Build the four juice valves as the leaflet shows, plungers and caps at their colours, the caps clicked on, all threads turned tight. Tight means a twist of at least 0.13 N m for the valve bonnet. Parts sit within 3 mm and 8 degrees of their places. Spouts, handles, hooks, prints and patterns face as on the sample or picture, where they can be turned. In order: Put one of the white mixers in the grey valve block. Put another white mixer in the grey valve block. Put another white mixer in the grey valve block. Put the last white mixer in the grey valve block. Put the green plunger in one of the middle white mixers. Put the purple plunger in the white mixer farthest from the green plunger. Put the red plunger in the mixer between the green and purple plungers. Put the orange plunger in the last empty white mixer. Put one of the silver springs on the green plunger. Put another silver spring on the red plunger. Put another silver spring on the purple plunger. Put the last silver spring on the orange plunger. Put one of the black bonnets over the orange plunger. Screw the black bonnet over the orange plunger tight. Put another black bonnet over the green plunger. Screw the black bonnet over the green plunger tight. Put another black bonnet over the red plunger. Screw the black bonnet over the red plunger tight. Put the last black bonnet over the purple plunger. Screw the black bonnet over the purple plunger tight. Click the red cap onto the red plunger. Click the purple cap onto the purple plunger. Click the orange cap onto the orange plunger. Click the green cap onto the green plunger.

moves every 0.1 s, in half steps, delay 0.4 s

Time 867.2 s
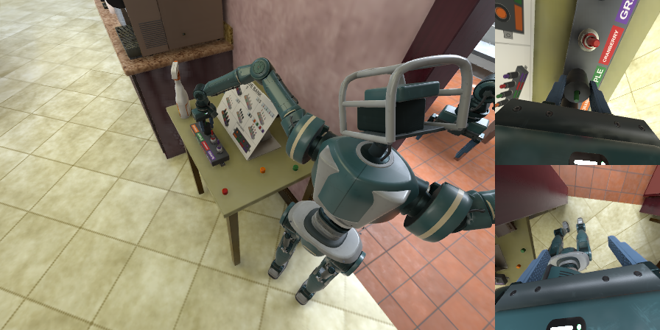C551 R657640380499600500575500434110e701606323 L449708477501600500408501460042e515623465

L500504506502612499500
L502504507502612499500
L503504505500612498500
L503504505500610498505
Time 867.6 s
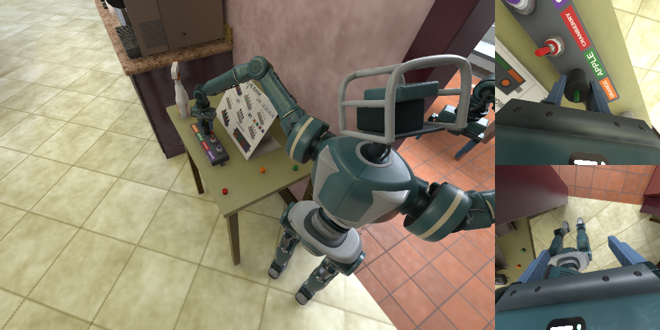C551 R657640380499600500575500434110e701606323 L448708477500600500413500549042e512619461

L501504502500598498507
L500504502500578500500
L500502502500548500504
hold
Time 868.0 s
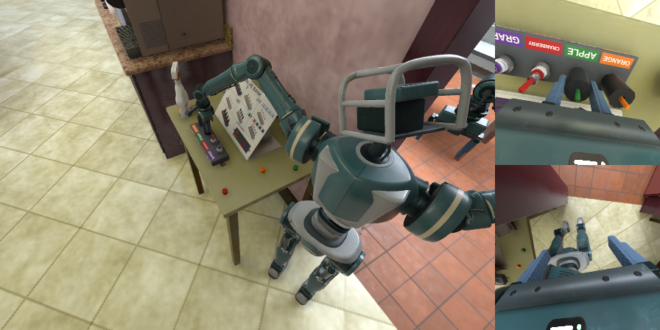C551 R657640380499600500575500434110e701606323 L448708477500600500465500594043e510616458

L500502502
L500502502500506500506
hold
hold
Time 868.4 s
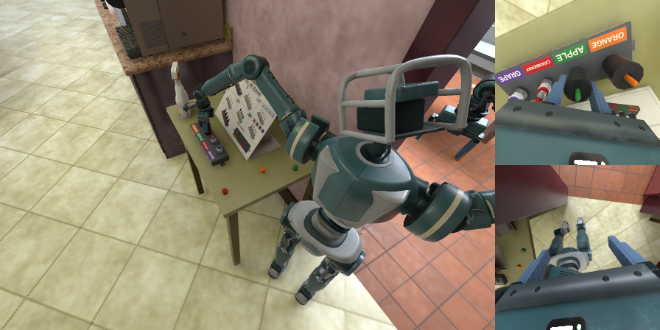C551 R657640380499600500575500434110e701606323 L448709477500600500508500600041e508614455

L500502502500506500511
hold
hold
L500500500
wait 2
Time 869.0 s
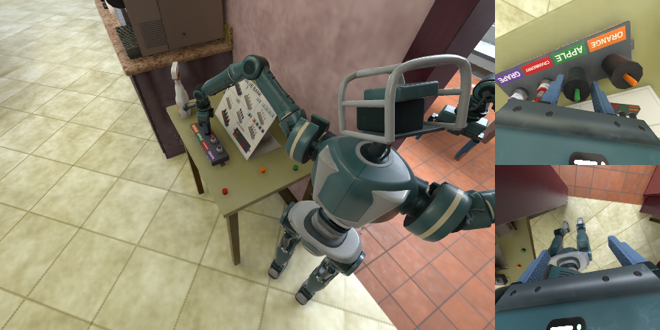C551 R657640380499600500575500434110e701606323 L448709478500600500509500600052e508614455

L500480500
L503458503500496500500
L512432509500484498500
L523414516501468496500
L534408527503450497500
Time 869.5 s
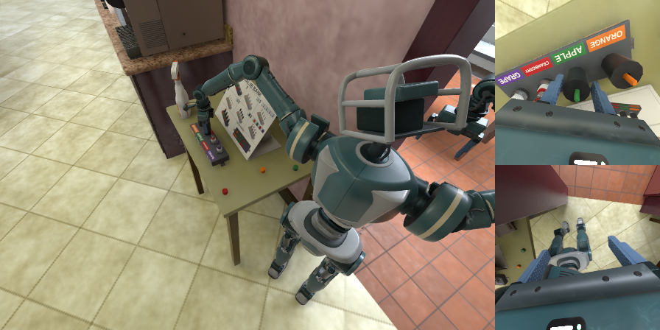C551 R657640380499600500575500434110e701606323 L448709478500600500510500599053e508614455

L545412536503436495500
L553420544502424492500
L558426547500414490500
L564430551500406490500
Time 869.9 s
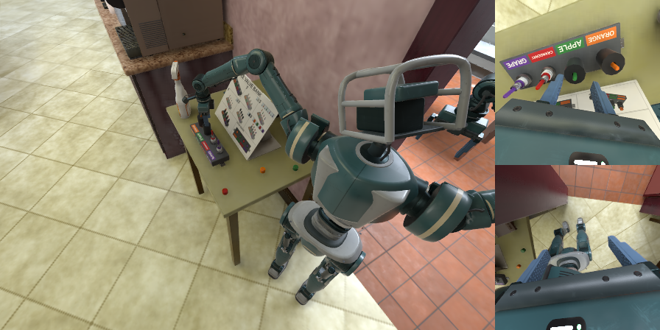C551 R657640380500600500575500434110e701606323 L452692480502600501493499600053e516605455

L567434554499402487500
L568440556500400485500
L570444559498402485500
L571448561496404484500
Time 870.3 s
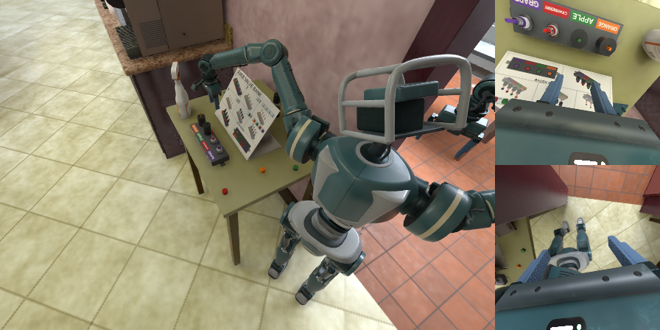C551 R657640381500600500575500434110e701606323 L464675490506600505437500578053e530601458

L573454562496408484500
L577460563496414484500
L579464565494420484500
L578476567494428484500
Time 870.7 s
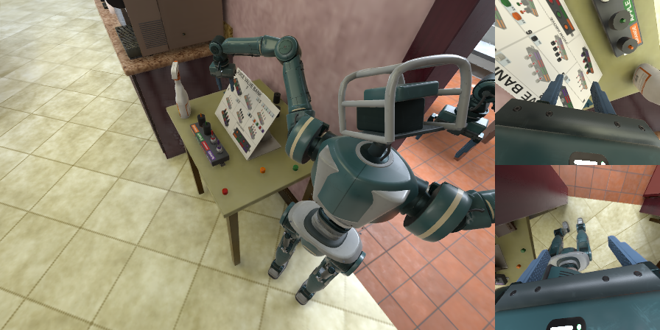C551 R657640380500600500575500434110e701606323 L478663501510599509403508523053e539601461

L580488569495438486500
L580502569497448489500
L578514569497454489500
L576530566495452488500
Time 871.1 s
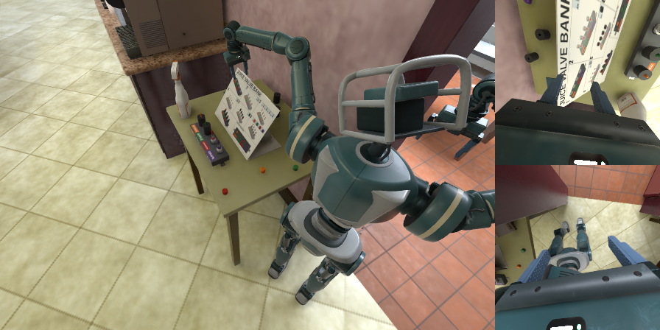C551 R657640380500600500575500434110e701606323 L495653515514598513411518459053e548604464

L573544563495448488500
L568558558493442486500
L563566553492438484500
L558572549492436482500
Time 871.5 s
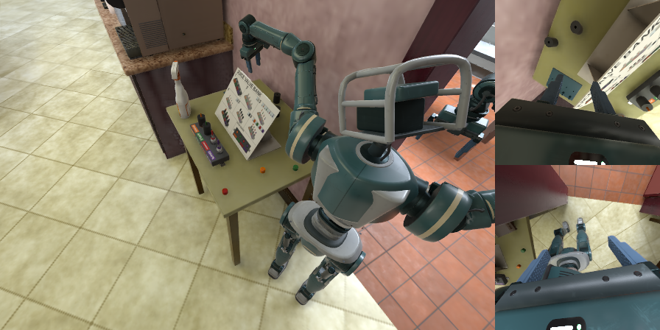C551 R657640380499600500575500434110e701606323 L515654532517597516440523423053e556611468

L554576547492434482500
L551580544490434481500
L550582541490436481500
L546582538490438483500
